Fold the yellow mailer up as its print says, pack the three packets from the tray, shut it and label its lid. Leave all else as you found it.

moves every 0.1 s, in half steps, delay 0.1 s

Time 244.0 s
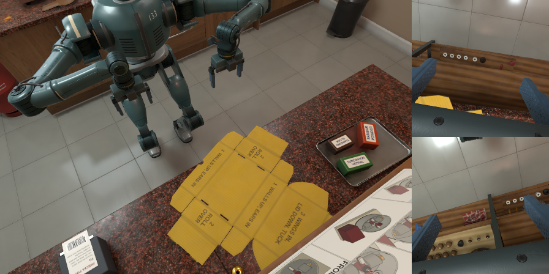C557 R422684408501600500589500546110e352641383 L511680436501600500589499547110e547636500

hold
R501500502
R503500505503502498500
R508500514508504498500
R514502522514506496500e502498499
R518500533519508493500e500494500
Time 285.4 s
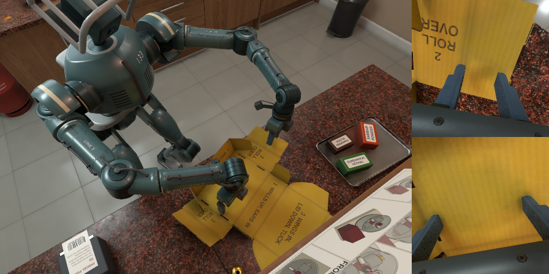C557 R511709323500600499563500578105e437647316 L554705382493599489563513577040e529648455

L509550523
L498536497
L493516485
L488516481501500502500
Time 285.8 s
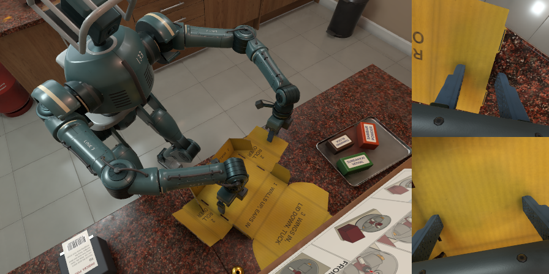C557 R511709323501600499563500578105e437647316 L556710387494599492563510577041e529650460

L485516476
L485516476
L488514481
hold
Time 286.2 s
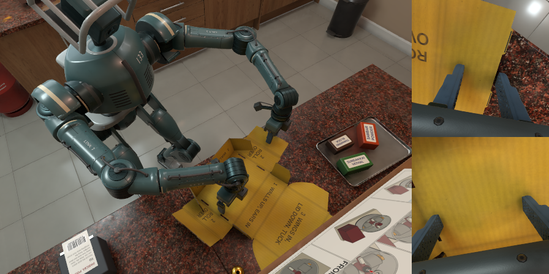C557 R511709323501600499563500578105e437647316 L554710386495600494563508578042e529650458

hold
L491506485
L490496483
L490480483491500508500
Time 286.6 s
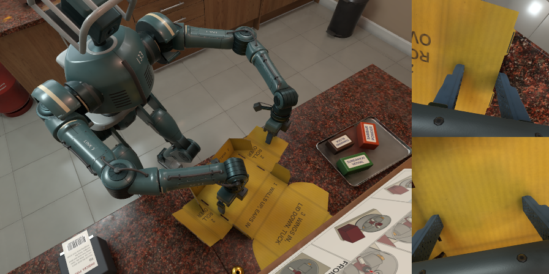C557 R511709323500600499563500578105e437647316 L554710385495600494563508578042e529650457

L487466480487500510500
L483458473487502513507
L477458467485502514500
L471462461486502511500
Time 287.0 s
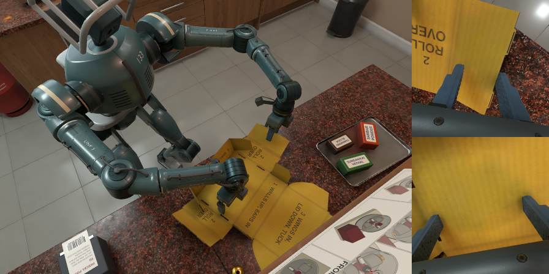C557 R511709323500600499563500578105e437647316 L553703384490599488561516577043e529648459

L470472460487502510500
L475490466
hold
hold
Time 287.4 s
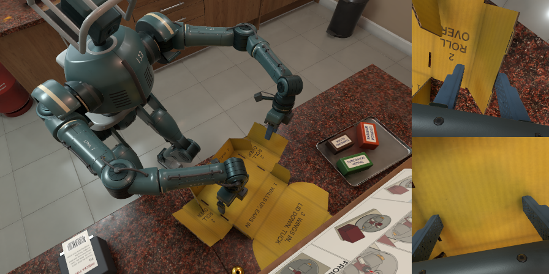C557 R511709323501600499563500578105e437647316 L550695380487598483561521577042e529646458

L491516485
L492516486
L506520501494502506500
L521526522492502510500e497512530
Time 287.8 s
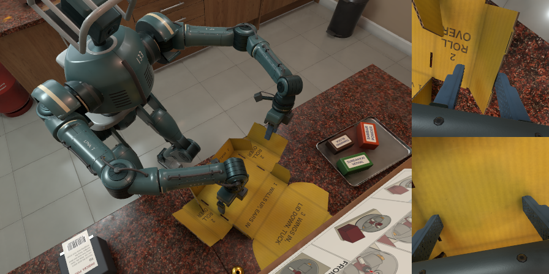C557 R511709323501600499563500578105e437647316 L550695380487598482561522576042e529646458

L533546534490502511500e496518535
L534562536491500508500e498522527
L524558523493500507500e495528519
L509536504493500507500e497522507
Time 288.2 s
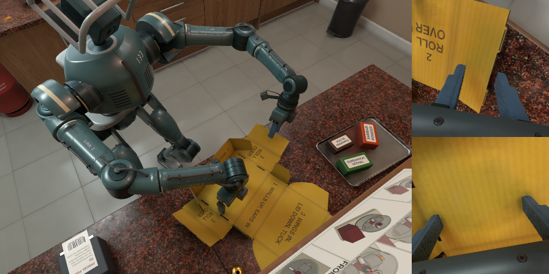C557 R511709323500600499563500578105e437647316 L556706387480595476560531574040e528650464

L492516484e500508496
L482500471
L477466467
L478428469
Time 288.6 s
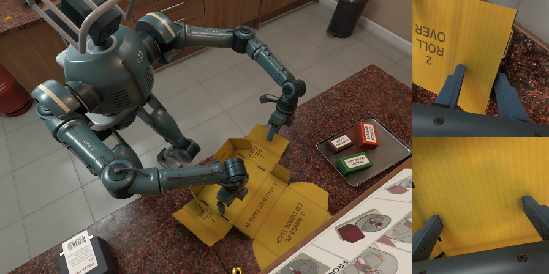C557 R511709323500600499563500578105e437647316 L553707384478594474559534573040e528652464

L472410463498500501500
L468410456496500505497
L463420448493500507500e501470476
L455432438489500509495e502474468
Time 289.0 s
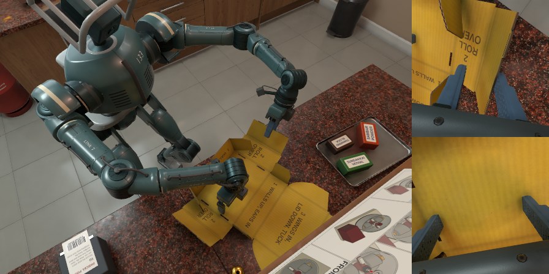C557 R511709323500600499563500578105e437647316 L547688376477593471558537573037e529646460

L448450431487500513500e500488465
L441464423485500514494e499496463
L439484420485500514500
L438502418483502515500
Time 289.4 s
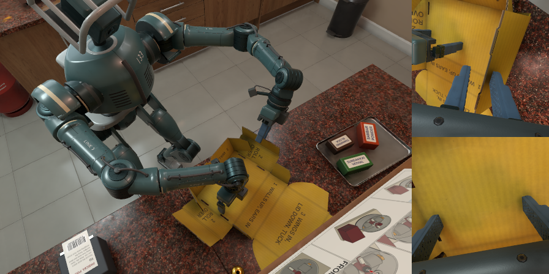C557 R511709323500600499563500578105e437647316 L534677361470588462555548568027e529643453

L447516425487500513500
L459524441491500508506
L498510482497508495500
L547490530505518481512
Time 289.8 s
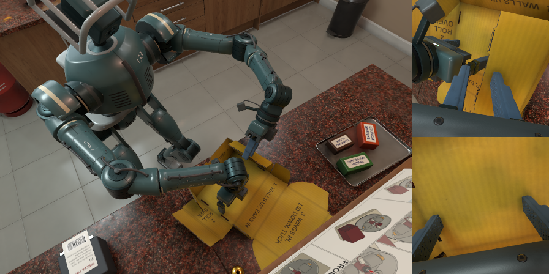C557 R511709323500600499563500578105e437647316 L524679348464582455552557563033e528647444

L575488550509524476500
L583500547510528475508e501470502
L583514536510528475500
L584522526509528476506
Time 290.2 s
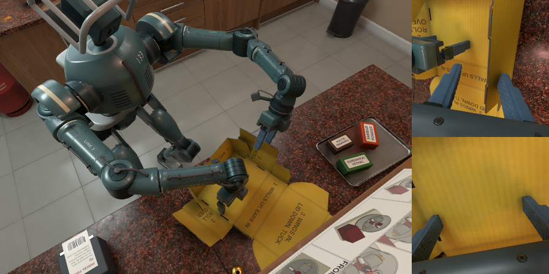C557 R511709323500600499563500578105e437647316 L539677358472590466572543554049e528642445

L582530511508530479500
L576530498508532479505
L554522485505532478500
L532512480501532478505
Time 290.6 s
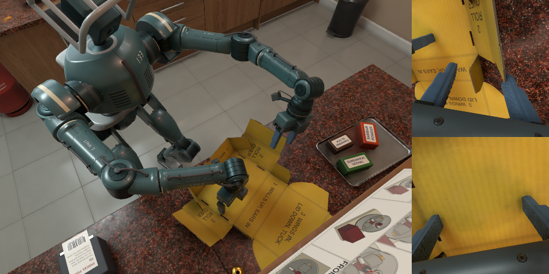C557 R511709323500600499563500578105e437647316 L555681360481595477589527537060e526640436

L519506474498532478500
L514504470498532478505
L510504470499532479500
L506506471499532479507
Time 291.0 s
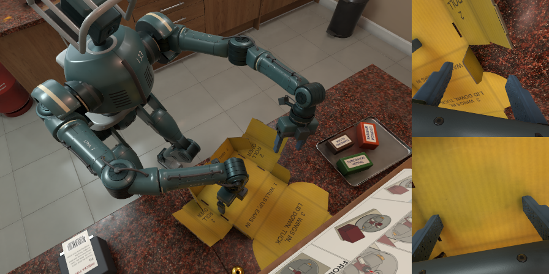C557 R511709323500600499563500578105e437647316 L558682355491597479598512514070e523638429

L505512474503534482500
L501514476505534485508
L497516476507534489500
L495520477507536489508
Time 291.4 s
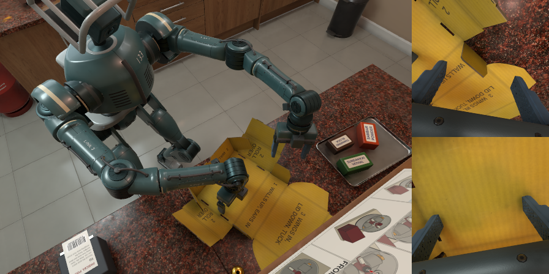C557 R511709323500600499563500578105e437647316 L558683350499598483599499489085e520638423

L494522478507536489500
L496524482507536489509
L492532484508536490500
L489546490508536490508e496510490
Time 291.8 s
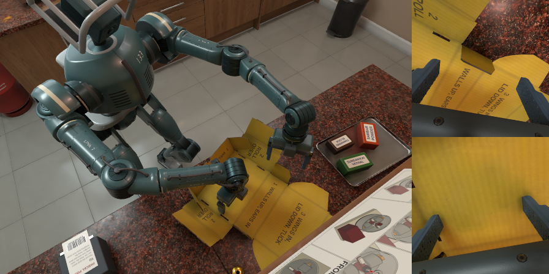C557 R511709323500600499563500578105e437647316 L556687346503599488592492461102e517639417

L489562497508534490500
L490572506508534490500
L493556507507524496500
L498526501503510498500
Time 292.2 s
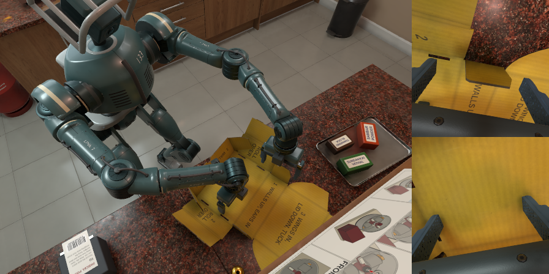C557 R511709323500600499563500578105e437647316 L553699346508599493578489439110e517643417

hold
hold
hold
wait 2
L507506496
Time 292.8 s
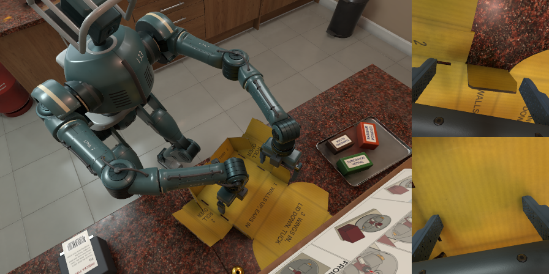C557 R511709323500600499563500578105e437647316 L553701346508599493577489437110e517644418

L507508496
L505508497
hold
hold
L501504497
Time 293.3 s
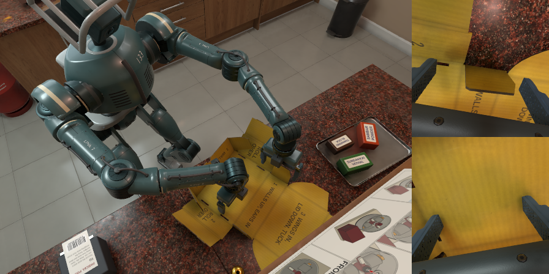C557 R511709323500600499563500578105e437647316 L554701346508599493577489437110e517644417

L497504502
L491502508
L487502510
L485500509501500502500
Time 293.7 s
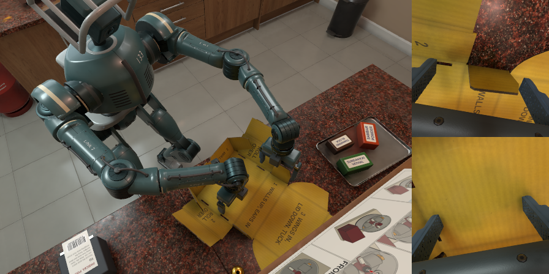C557 R511709323500600499563500578105e437647316 L552701347509599493577489437110e519644421

L481490514504500507500
L474484518508500509500
L471482522511500514500
L470480523515500517500
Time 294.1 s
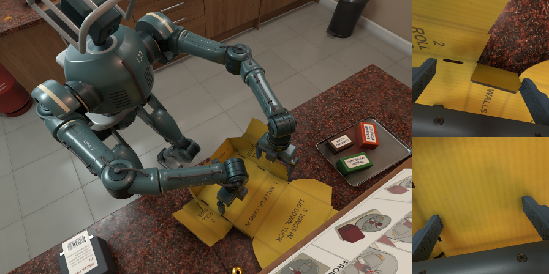C557 R511709323500600499563500578105e437647316 L549697350507600494578491438110e521643424

L468484524516502518500
L465488526516502518500
L464494529517500520500e499492503
R500530500503500501489 L467500530514502519500e503492505
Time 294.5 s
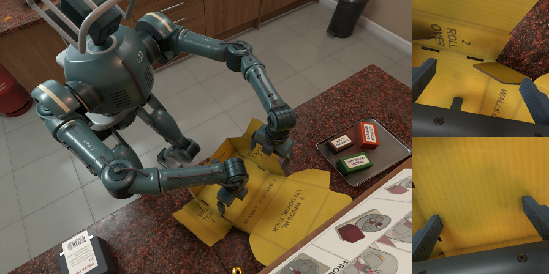C557 R511709323500600499563500578105e437647316 L542691355498600502578503437110e521640424

R498494501505500497500 L471508529512510516500e505504516
R498450501509500492478 L475514532507518512500e510510524
R500406504512498485500 L474518530504522510500
R494394499512498485485 L475524527500520504497
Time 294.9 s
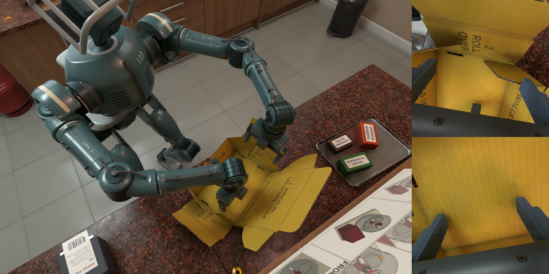C557 R511705323503600503563496578085e435645313 L537689360490599508573512433110e523639428

R482406483513500487500 L482532516495512496500
R467422466513500487485 L493534507491504489490
R452448445510500487500e425484450 L499532498495496491500
R441470431512500488487e413494450 L498526492502492499488
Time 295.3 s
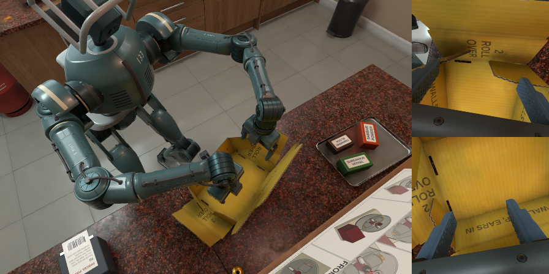C557 R507684320514598512561482577062e426638305 L534692364496600502567504426098e526640436

R435478425512500488500 L496526486501488502500
R435480425512498488487 L497526488500488500500
R435482425510498489500 L499526494500492500500
R437486424511500491487 L499526498501496502500
